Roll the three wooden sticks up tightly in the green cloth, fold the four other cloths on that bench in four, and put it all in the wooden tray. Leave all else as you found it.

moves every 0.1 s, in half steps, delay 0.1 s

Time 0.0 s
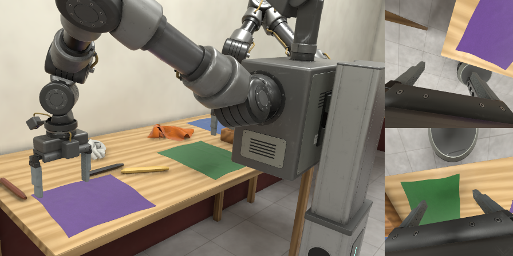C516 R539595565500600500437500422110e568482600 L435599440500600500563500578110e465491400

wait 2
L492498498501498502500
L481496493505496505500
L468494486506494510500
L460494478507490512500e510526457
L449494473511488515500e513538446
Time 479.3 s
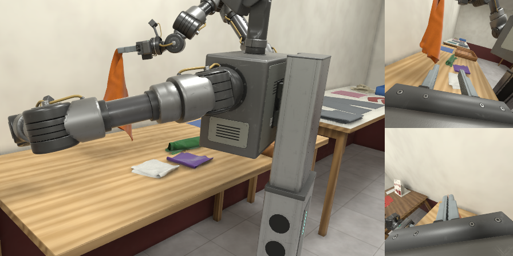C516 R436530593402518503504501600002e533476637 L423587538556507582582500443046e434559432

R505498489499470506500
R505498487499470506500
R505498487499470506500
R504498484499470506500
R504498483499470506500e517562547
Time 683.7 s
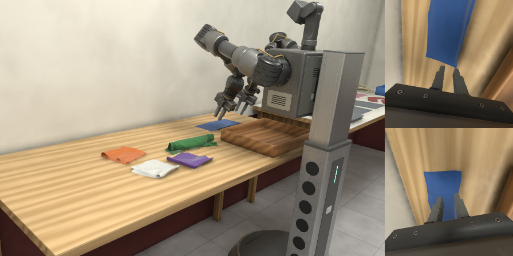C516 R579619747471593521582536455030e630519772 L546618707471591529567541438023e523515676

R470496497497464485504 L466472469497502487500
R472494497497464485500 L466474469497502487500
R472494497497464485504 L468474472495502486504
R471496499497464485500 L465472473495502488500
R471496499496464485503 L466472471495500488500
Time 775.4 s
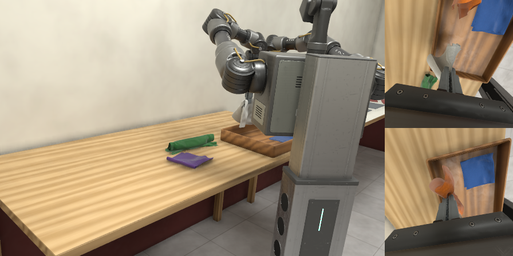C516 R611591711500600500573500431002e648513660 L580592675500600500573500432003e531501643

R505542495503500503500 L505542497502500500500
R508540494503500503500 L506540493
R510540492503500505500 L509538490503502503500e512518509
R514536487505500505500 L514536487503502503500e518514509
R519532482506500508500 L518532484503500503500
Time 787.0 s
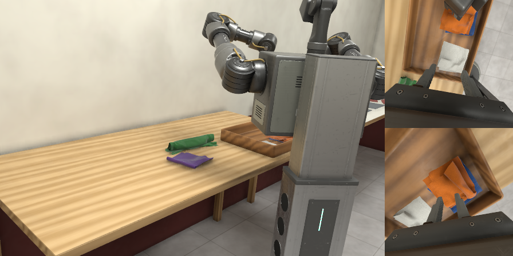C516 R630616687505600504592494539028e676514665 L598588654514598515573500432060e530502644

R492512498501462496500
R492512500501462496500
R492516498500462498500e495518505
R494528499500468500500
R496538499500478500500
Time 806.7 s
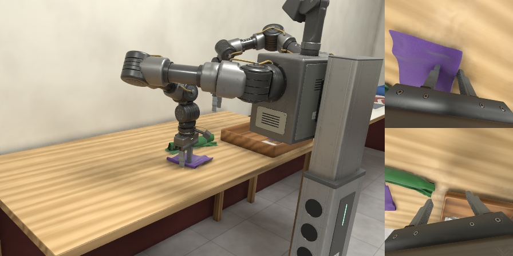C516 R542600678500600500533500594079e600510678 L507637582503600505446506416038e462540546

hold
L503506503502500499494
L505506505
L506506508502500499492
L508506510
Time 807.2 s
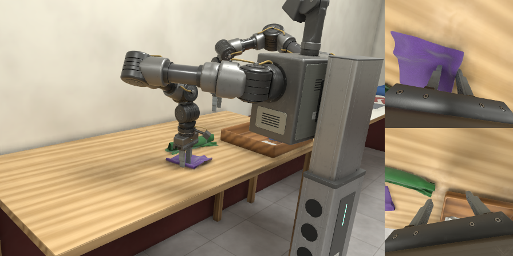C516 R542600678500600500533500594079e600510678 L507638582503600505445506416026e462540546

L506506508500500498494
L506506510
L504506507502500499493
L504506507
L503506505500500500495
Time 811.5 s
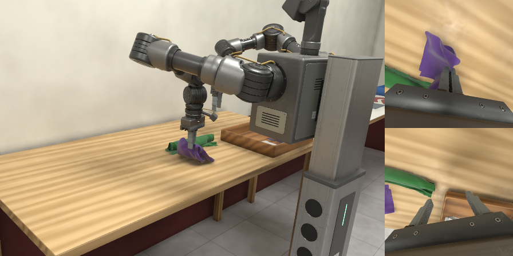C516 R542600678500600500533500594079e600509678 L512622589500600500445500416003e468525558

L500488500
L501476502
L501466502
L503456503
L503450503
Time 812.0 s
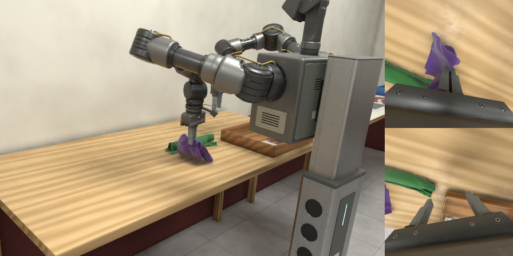C516 R542600679500600500533500594079e600509678 L512616589500600500445500416003e468522557

L503448505
L502448507500496500500
L502450511500488500500
L502452517498482500500e512456495
L501460521498476500500
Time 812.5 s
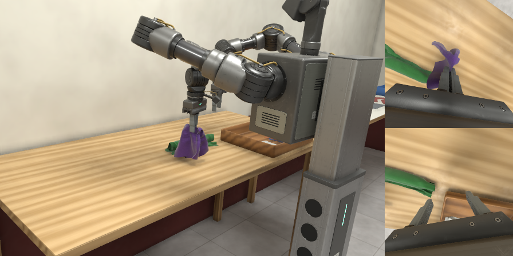C516 R542600678500600500533500594079e600509678 L512603591500600500450500414003e470512554

L500468525500472500500
L500476525500468500500
L498480524500468500500
L499486522500470500500
L499488522502468500500
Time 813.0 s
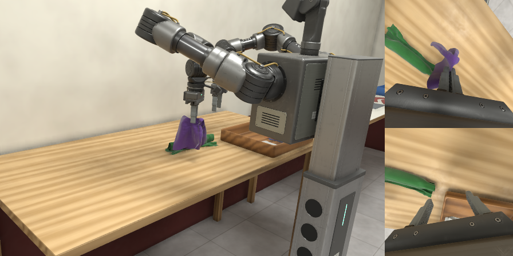C516 R542600678500600500533500594079e600509678 L512596598500600500476500403003e473505556

L501490523500468500500
L501490523500468500500
L499490522500470500500
L499490522500470500500
L499490522500470500500e513488514
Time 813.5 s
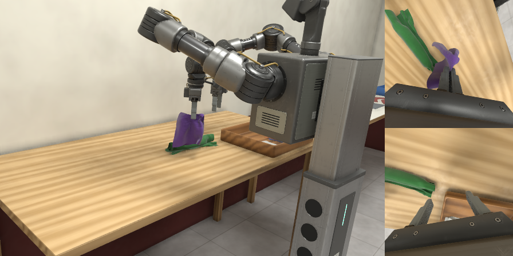C516 R542600679500600500533500594079e600509678 L512594603500600500503500400003e475504559

L501490523500468500500e518478513
L498488524500468502500e521472513
L500488525502468500500e518478511
L499490522502470500500
L499490522500470500500
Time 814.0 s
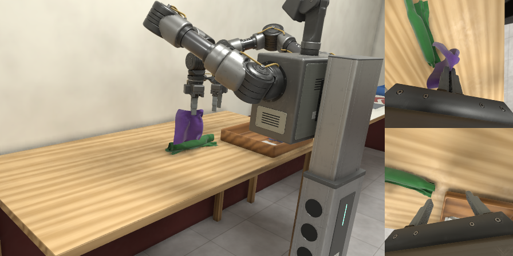C516 R542600679500600500533500594079e600509678 L512591609500600500530500405003e479499562

L499490522500468500500
L501490523500468500500
L501490523500468500500
L499490522500470500500
L499490522500470500500
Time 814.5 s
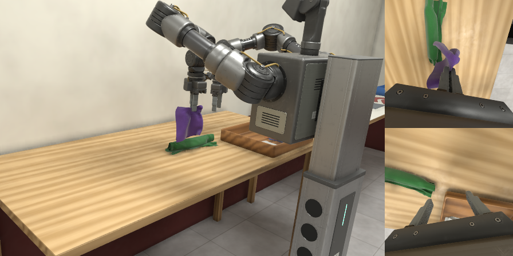C516 R542600679500600500533500594079e600509678 L511589615500600500553500415003e481499565

L499490522500468500500
L499490522500468500500
L499488522500468500500e518484511
L501488523500470500500e524474510
L500488525502470500500e522480512
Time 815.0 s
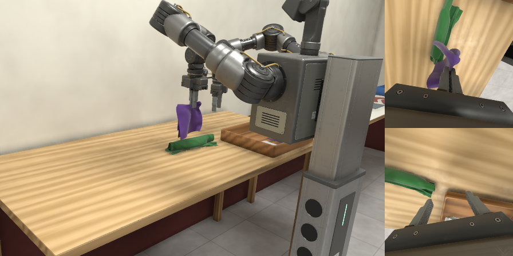C516 R542601679500600500533500594079e600509678 L511586620500600500574500433003e483499568

L499490522502468500500
L499490522500468500500
L499490522500468500500
L498490524500470500500
L501490523500468500500
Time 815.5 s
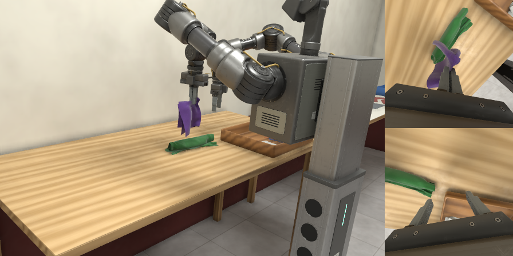C516 R541600679500600500533500594079e600509678 L511583626500600500589500455003e487496571

L501490523500468500500
L499490520500472500500e519488513
L497490520500474500500e524478510
L498492516500478500500e518484509
L502494511500482500500
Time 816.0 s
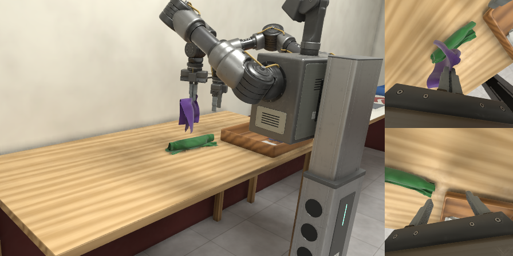C516 R542600679500600500533500594079e600509678 L510581632500600500598500479003e491494574

L500496508502488500500
L499498506502492500500
L500498502
hold
hold
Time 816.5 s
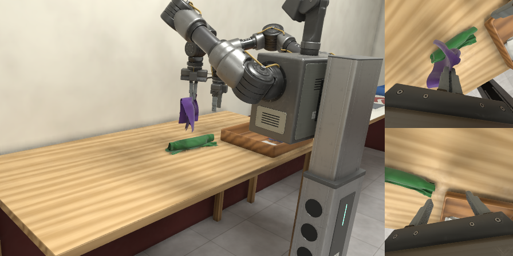C516 R542600678500600500533500594079e600509678 L510580633500600501599500487003e492494575

hold
hold
hold
hold
hold
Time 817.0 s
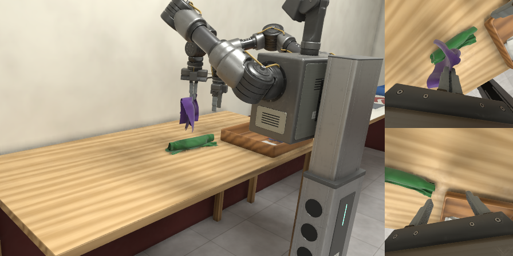C516 R542600679500600500533500594079e600509678 L510580633500600501599500487003e492494575

B500500497
L500500500 B500500488
B500500474
R503500503 L503500503 B500500461
R505500503 L505500503498500501500 B500500449
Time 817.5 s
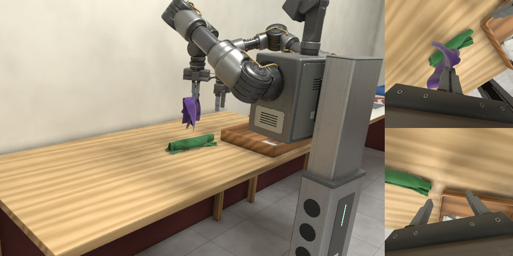C516 R548600682501600500538500593079e605509678 L514580638500600501598500482003e493494580

L505500503 B500500440
R504500501 B500500432
L502498500 B500500428
B500500425
B500500425
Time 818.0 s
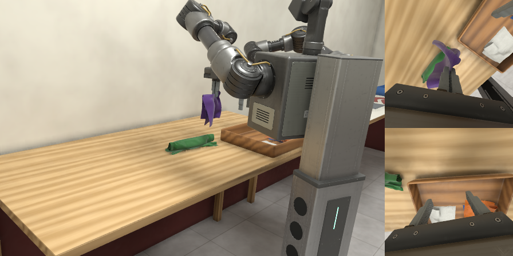C516 R587600695500600500561500579079e642509676 L543581662500600500590500456003e508494614

B500500427
B500500432
B500500438
B500500448
B500500459
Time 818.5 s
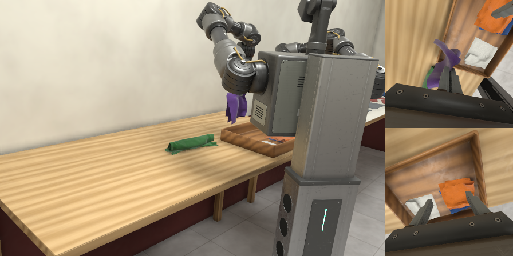C516 R621601697500600500578500563079e668509667 L571580675499600500577500437003e524494634

R496498499 L496500499 B500500472
L496500499500500498500 B500500485
R494498501 L494500499
hold
R498500500
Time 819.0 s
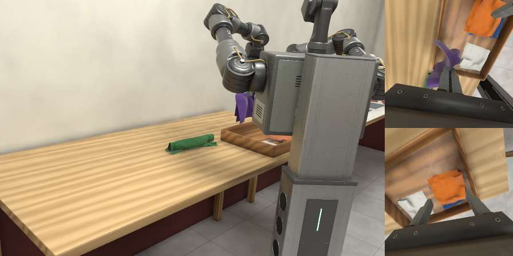C516 R632600696500600500582500557079e679509661 L580580678500600500572500431003e532494642

hold
hold
hold
hold
hold
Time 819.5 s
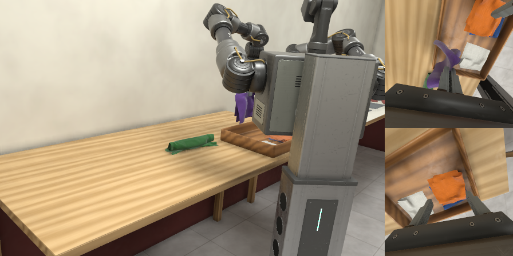C516 R631600696500600500582500557079e678509661 L580580678500600500572500431003e531494642

hold
hold
L500504500
L500510498
L500518498
L500526498
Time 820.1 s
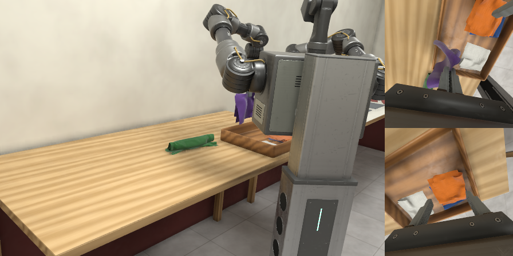C516 R631600696500600500582500557079e678509662 L580582678500600500573500431003e531495642

L500536498
L501540496
L501542496
L501542496
L501544494501500502500
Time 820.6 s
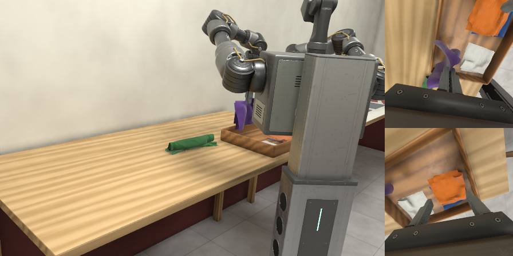C516 R631600696500600500582500557079e678509662 L580592677500600500573500431003e530502646

L504542493
L508540492503500503500
L511538490503500503500e516516510
L516534485505500505500
L519530482505500505500
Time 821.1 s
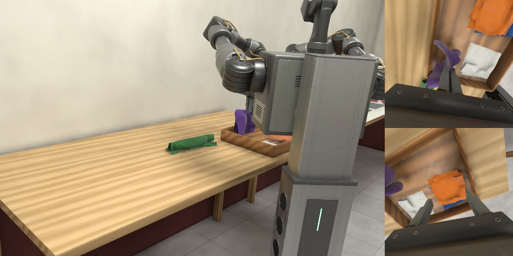C516 R631600696500600500582500557079e678509662 L581602675498600502572503431003e532506648

L524526479507500506500
L524524477507500506500
L525522475506500508500
L525518473504500507500
L527516474505500505500
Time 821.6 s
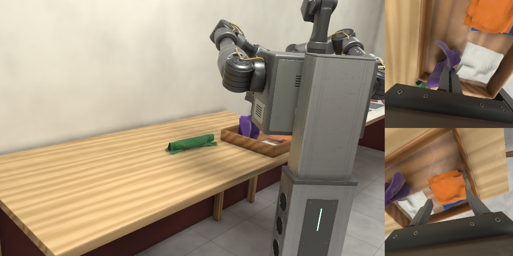C516 R631600696500600500582500557079e678509662 L587608670492599507572511432003e540509650

L529514474505500505500
L529512474505500505500
L527510474505500505500
L527510474
L525510475503500503500
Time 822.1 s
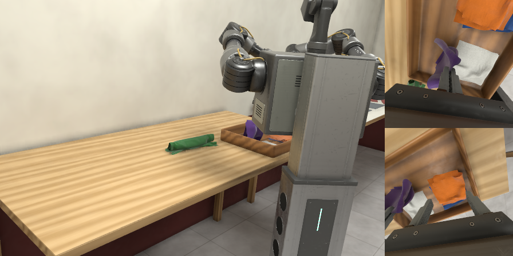C516 R631600696500600500582500557079e678509662 L595611663487599512572517432003e550511651

L519508480503500503500
L516506483
L511504488501500502500
L506502493
L503500497
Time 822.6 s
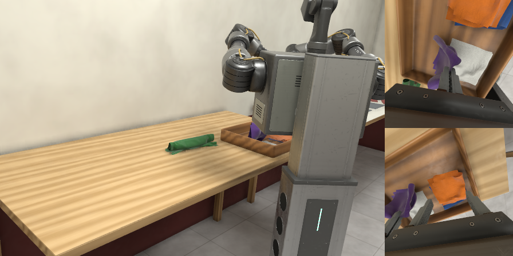C516 R631600696500600500582500557079e678509662 L599613659485598514571520433003e557513651

hold
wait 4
L500502498
L503504497502500500500
L508508494e515500497
L511512490501500502500
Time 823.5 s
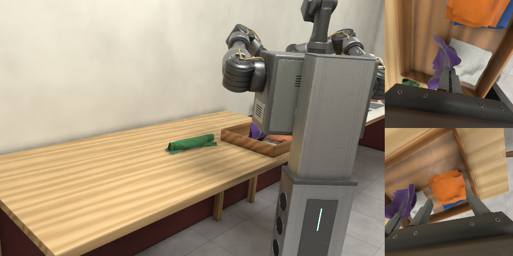C516 R631600696500600500582500557079e678509662 L599614659485598514571520433003e559513651

L514516487501500502500
L514518485503500503500
L516520485503500503500
L516520485503500503500
L516520483503500503500
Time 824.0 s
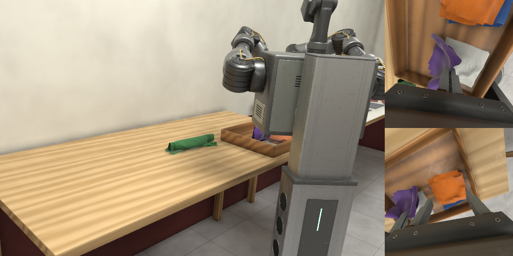C516 R631600696500600500582500557079e678509662 L603618656483597516571523433003e565515651

L514520485503500503500
L514522485
L514522485501500502500
L516522485503500503500
L515520487503500503500
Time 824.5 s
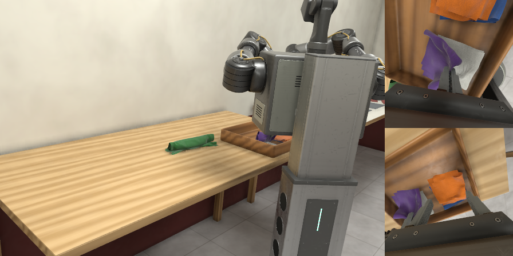C516 R631600696500600500582500557079e678509662 L607624651481596518570527434003e574521650

L514522487503500503500
L514522487
L512522486501500502500
L511520488501500502500
L511518490
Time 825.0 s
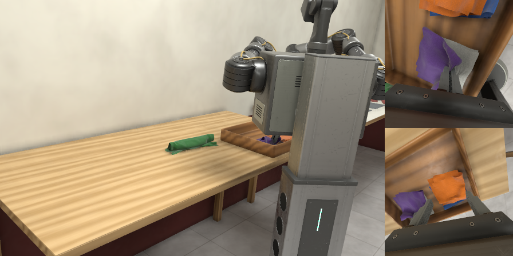C516 R631600696500600500582500557079e678509662 L610629649479596520570529435003e580525649

L508512494502500500500
L505508495
hold
L500502498
hold
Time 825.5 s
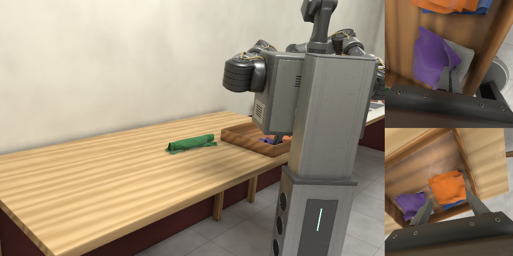C516 R631600696500600500582500557079e678509662 L612632647478595521569531435003e583528648

hold
hold
L500500500500500500515
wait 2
L498500500
hold
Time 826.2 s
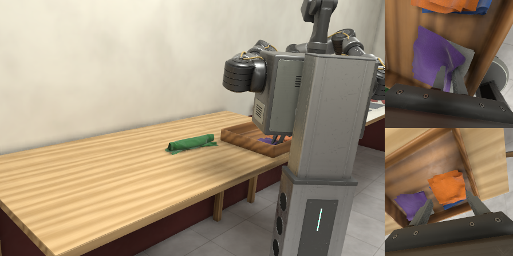C516 R631600696500600500582500557079e678509662 L612632647478595521569531435018e583528648

hold
L500498502
L500494502
L500490500
L500484498e503480495
L500480498e503478495
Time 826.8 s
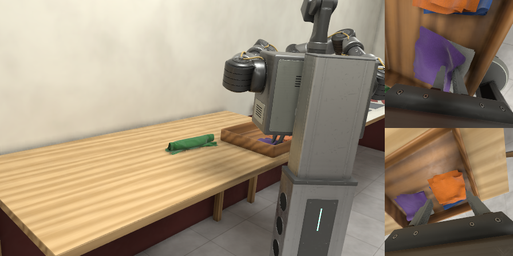C516 R631600696500600500582500557079e678510662 L612630647478595521569530435018e583526648

L500478500
L500480500497500497500
L500474500495500495500
L500462500492500492500
L496452501490500489500
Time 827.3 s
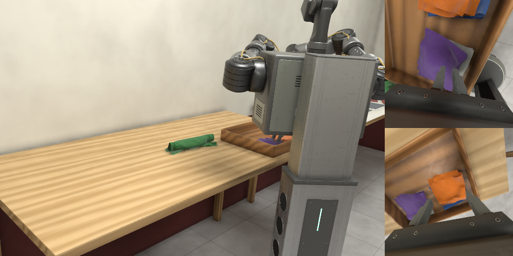C516 R631600696500600500582500557079e678509662 L612623647481596518570526434018e578521648

L489446503488500489505
L480448507487500486500
L474452512485500484509
L470460513485500484500
L472464514487500486500
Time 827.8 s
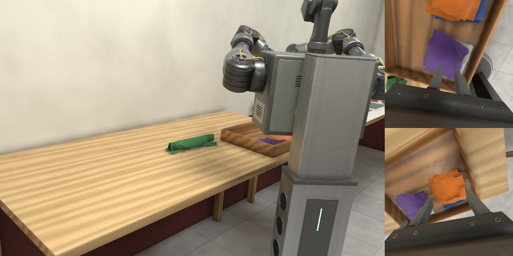C516 R631600696500600500582500557079e678509662 L607611649493599507572510432027e559513651

L475470510488500489500
L482476508492500492503
L488484505493500494500
L493490502
hold
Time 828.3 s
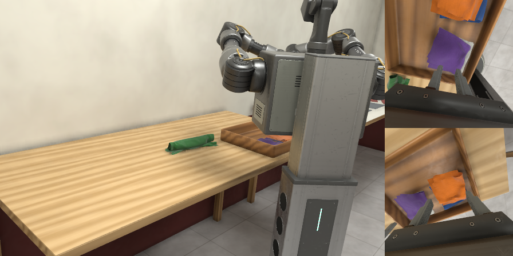C516 R631600696500600500582500557079e678509662 L602605651500600500573500431030e547511651

hold
L500500500
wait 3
L498504501
L493508504499500498496
L485518509497500497500e479512503
